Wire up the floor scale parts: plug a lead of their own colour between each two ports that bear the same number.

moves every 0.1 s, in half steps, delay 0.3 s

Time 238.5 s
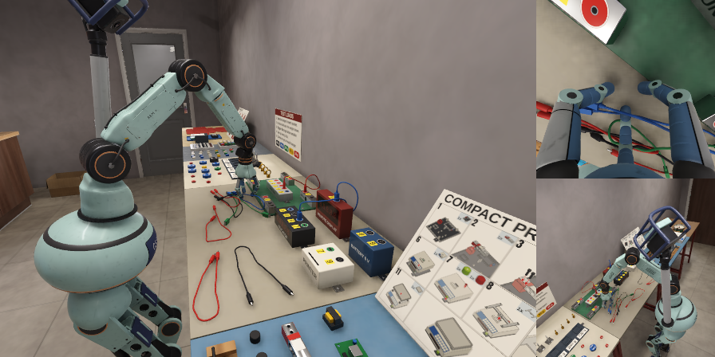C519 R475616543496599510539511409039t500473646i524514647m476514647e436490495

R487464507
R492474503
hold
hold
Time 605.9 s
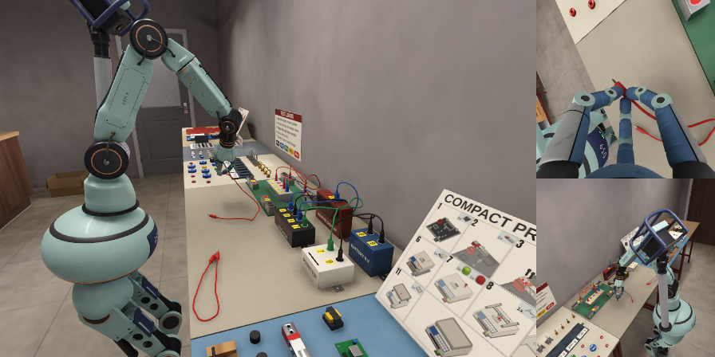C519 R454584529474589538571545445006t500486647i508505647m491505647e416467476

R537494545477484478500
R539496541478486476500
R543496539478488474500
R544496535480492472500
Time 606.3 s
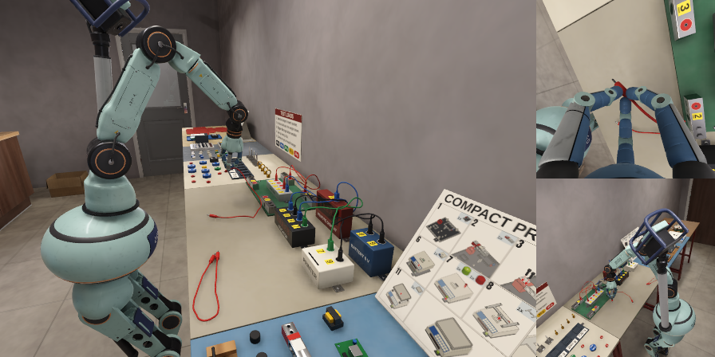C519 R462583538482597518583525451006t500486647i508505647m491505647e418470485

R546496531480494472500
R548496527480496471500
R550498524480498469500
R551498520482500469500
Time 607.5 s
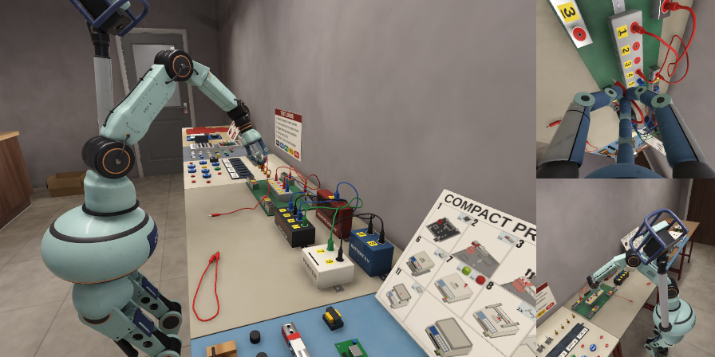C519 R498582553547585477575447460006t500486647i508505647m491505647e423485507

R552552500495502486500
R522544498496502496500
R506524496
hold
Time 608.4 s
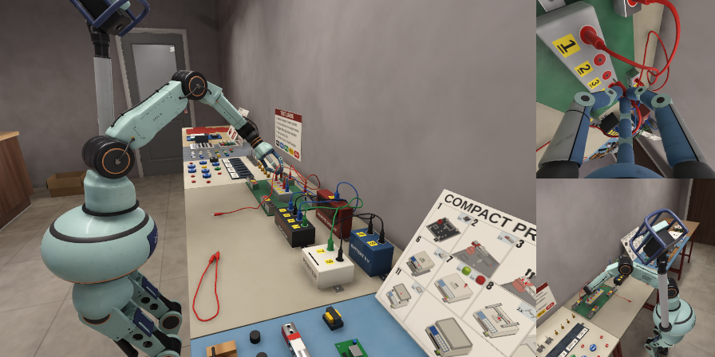C519 R514593553561573470562432462006t500486647i508505647m491505647e431499516

R500524498492500503500
R502514496
R502506494
R502508494
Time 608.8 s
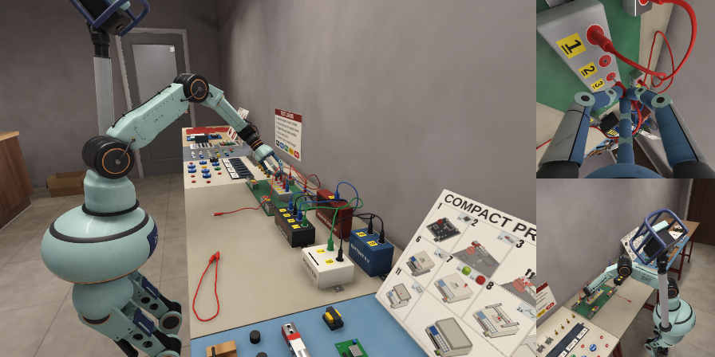C519 R514597553560573466564431466006t500486647i508505647m491505647e432502518

R502508494
R502508496
R500506498
hold
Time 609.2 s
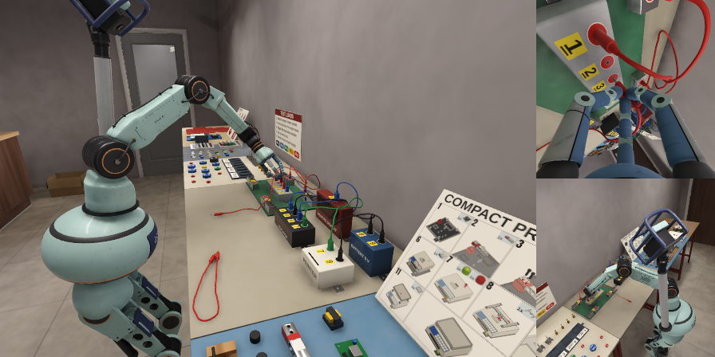C519 R514599552560573466564431466006t500486647i508505647m491505647e433503518

R498504502
R500504502
R500504500
hold
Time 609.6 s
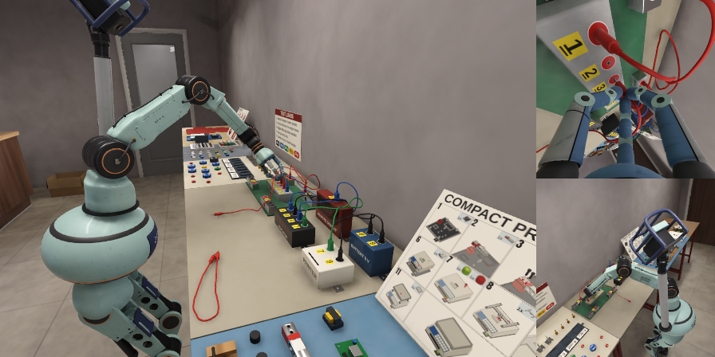C519 R514600552560573466564431466006t500486647i508505647m491505647e433503518

hold
R502506500502500504500
R502510502503500508500
R502512502505500510500
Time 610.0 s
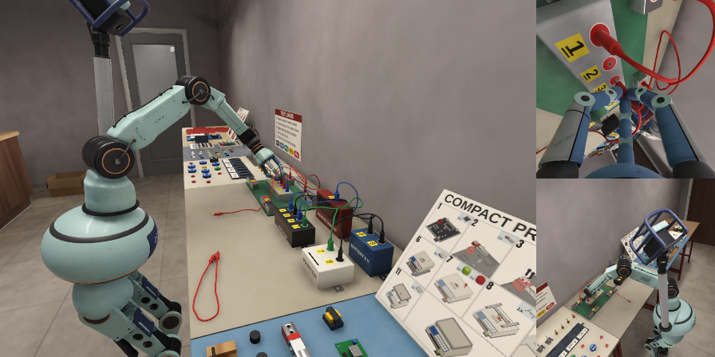C519 R514600552560573466564431466006t500486647i508505647m491505647e433504518

R502512502505500510500
R500516500
R500520500m509496496
R500522500
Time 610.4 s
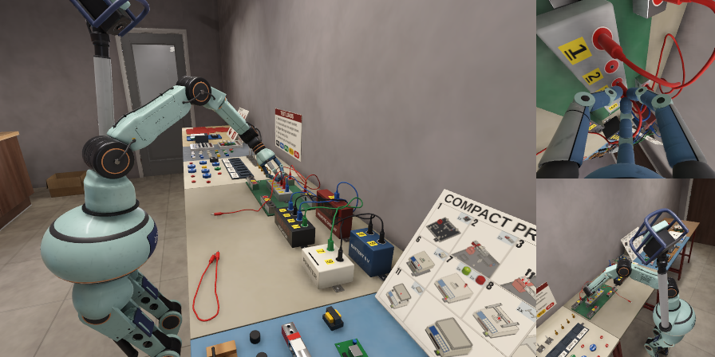C519 R514602552555577468568437463007t500486647i508506647m491506647e434504517

R500522500
R502528500
R502530500
R504530498
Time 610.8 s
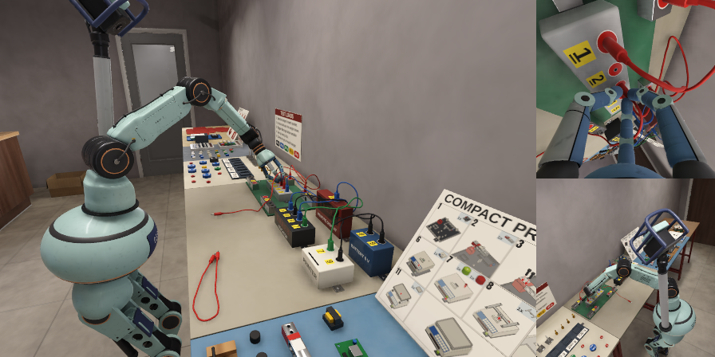C519 R514603552555577469568437463009t500486647i508509647m491509647e435505518

hold
hold
R506518496
R508510497
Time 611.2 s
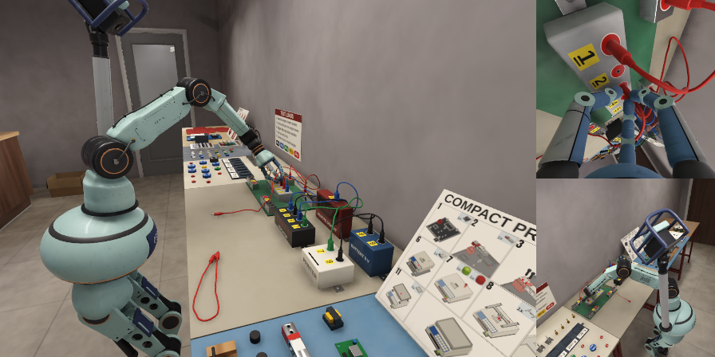C519 R513604553555577468568436463012t500486647i507511647m491511647e434505518

R508500497
R506494496
R506494498
R504494500i492499497m509498497
Rm508500497
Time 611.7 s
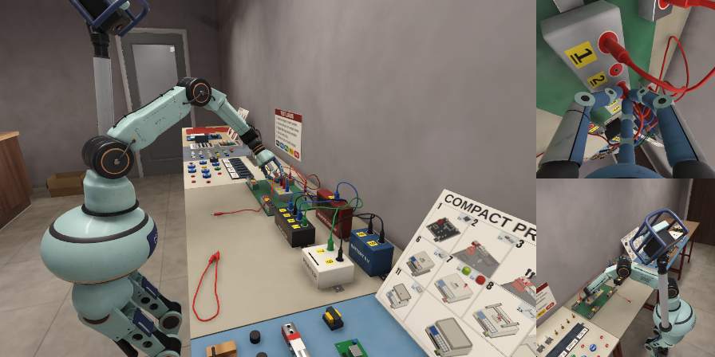C519 R514603552554578468569437463006t500486647i508506647m491506647e434504517

hold
R500498500i492501497
Rm508501497
Rt500497500i506504500m495505500
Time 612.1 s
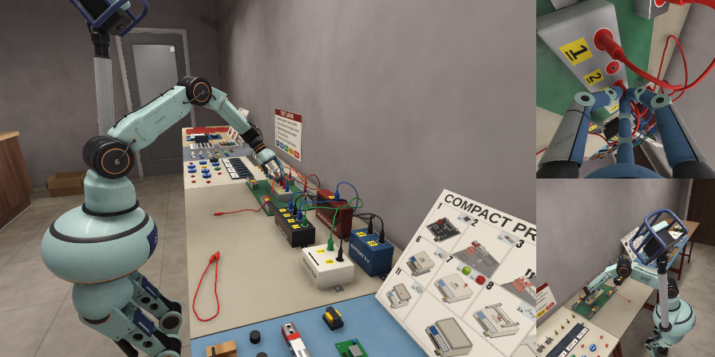C519 R514602552554578469569438463005t500486647i507504647m491504647e434504517

Rt500490500i517509500m486510499
R500498500i519511499m485511498
Ri511506500m490507499
Ri502501500m497501500
Rm501499501
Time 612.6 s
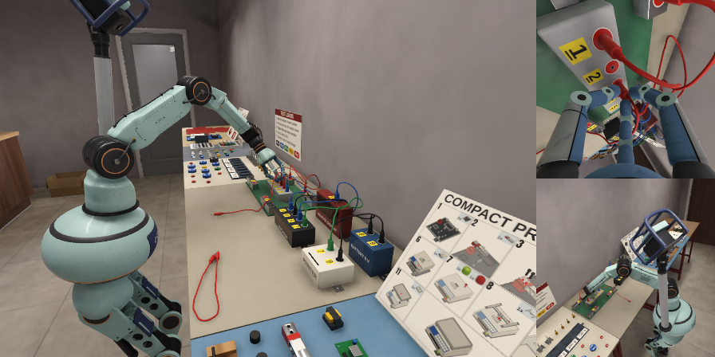C519 R515602552554578469569438463027t500478647i519511646m481511646e434504517

Rm502498501
R500498500
R498496500
R496490502
R492484501
R483472491500500502500
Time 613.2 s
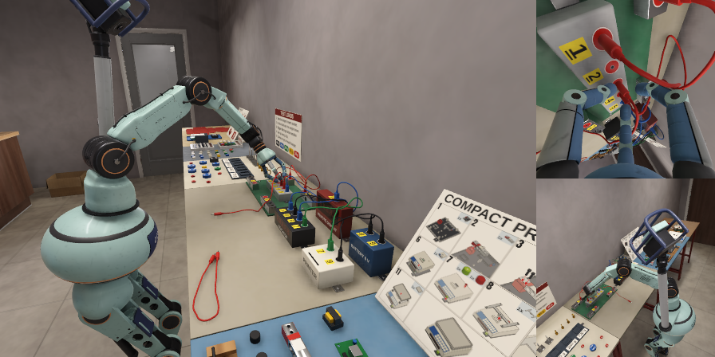C519 R515601552554578469569438463032t500476647i521512646m479512647e434503517

R474462472500500506500
R464462437495504514500
R459466405492508526500
R458474389494512534500
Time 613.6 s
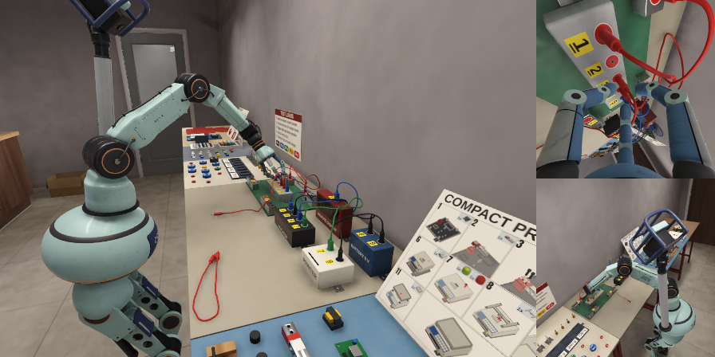C519 R512596551553579469570438463032t500476647i521512646m479512647e432497514

R460482383495514536500
R462488381499516538500
R465492379503518540500
R465496379507520541500
